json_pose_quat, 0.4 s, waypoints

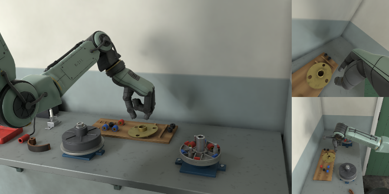R 543 -226 104, 6 6 -100, 2 -100 -6, 11, tips 19 35 149, 20 77 150, 8 52 89, -13 49 79. Base. Camera -351 -447 493, 92 20 -34, 20 -98 -5
{"arm": {"position": [0.543, -0.226, 0.104], "rotation": [0.029, -0.999, -0.010, -0.030], "gripper": 0.011, "thumb": [0.019, 0.035, 0.149], "index": [0.020, 0.077, 0.150], "middle": [0.008, 0.052, 0.089], "ring": [-0.013, 0.049, 0.079]}, "base": [0.000, 0.000, 0.000]}

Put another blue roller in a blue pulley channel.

{"arm": {"position": [0.604, -0.077, 0.078], "rotation": [-0.031, -0.998, 0.061, 0.002], "middle": [0.008, 0.052, 0.090]}}
